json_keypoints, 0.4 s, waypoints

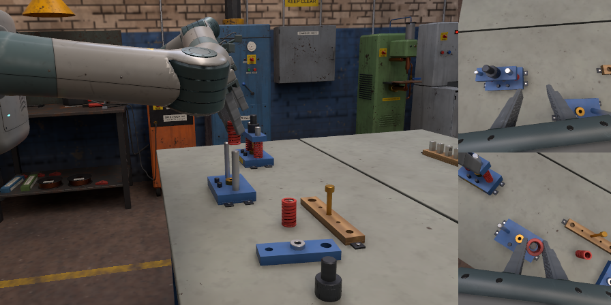R 645 70 204, 37 15 -92, 39 -92 1, 34. L 720 301 235, 42 3 -91, 9 -100 0, 56. Base. Camera 406 -967 398, 20 95 -24, 98 -22 -3
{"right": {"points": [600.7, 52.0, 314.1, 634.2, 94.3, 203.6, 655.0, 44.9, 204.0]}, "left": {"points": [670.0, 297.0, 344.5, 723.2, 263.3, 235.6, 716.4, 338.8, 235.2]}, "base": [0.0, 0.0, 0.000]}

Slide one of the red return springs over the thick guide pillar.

{"right": {"points": [601.9, 53.5, 301.5, 637.3, 91.9, 191.3, 654.6, 51.9, 191.5]}, "left": {"points": [669.7, 296.1, 344.6, 723.2, 262.5, 235.8, 716.4, 338.0, 235.5]}, "base": [0.0, -0.1, 0.000]}
